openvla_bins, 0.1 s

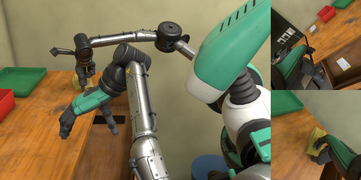R -216 -22 1124, 1 92 40, -17 -40 90, 29, tips 15 24 125, 24 68 125, 6 67 124, -10 40 66, -22 40 59. L -110 100 675, 0 89 46, 100 3 -5, 96, tips 15 12 123, 21 -106 124, 4 -106 125, -13 -107 122, -28 -104 102. Camera 684, 0 -89 -46

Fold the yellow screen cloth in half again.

132 127 129 129 117 121 80 128 128 128 128 128 128 128 128 128 128 128 128 128 128 128 128 128 128 128 128 128 255 128 128 128 128 128 128 128 128 128 128 128 128 128 128 128
